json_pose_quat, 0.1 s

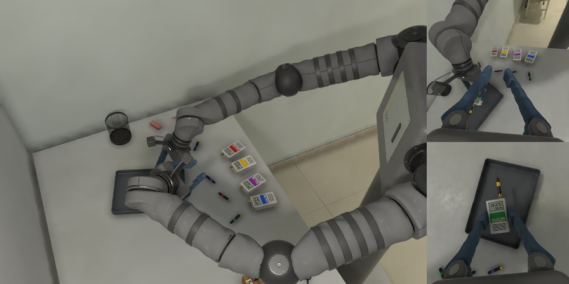R 736 65 63, 36 30 -88, 64 -77 0, 44. L 597 131 237, -27 -76 -59, -71 57 -41, 30. Camera 407 789 1170, 13 -63 -76, -98 -20 0
{"right": {"position": [0.736, 0.065, 0.063], "rotation": [0.085, -0.913, -0.327, -0.229], "gripper": 0.044}, "left": {"position": [0.597, 0.131, 0.237], "rotation": [0.289, 0.302, -0.839, 0.349], "gripper": 0.030}}

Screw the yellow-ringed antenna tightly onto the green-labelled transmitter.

{"right": {"position": [0.736, 0.065, 0.061], "gripper": 0.035}}
